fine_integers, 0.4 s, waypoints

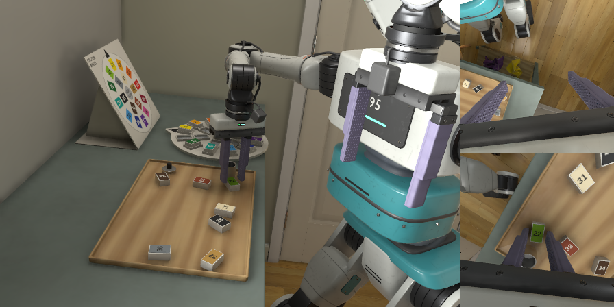R 315 -252 38, 0 0 -100, 100 -4 0, 37. L 319 222 285, 0 0 -100, 0 100 0, 128. Base. Camera 760 633 551, -40 -82 -41, -91 40 8
31476,-25194,3769,22657,21744,-29,3694,31944,22222,28509,-14,31414,-40,12800,0,0,0

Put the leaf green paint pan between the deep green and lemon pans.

31524,-25201,2686,22650,21730,22,2194,31962,22218,28542,-12,31394,-4,12800,-48,-1,-3
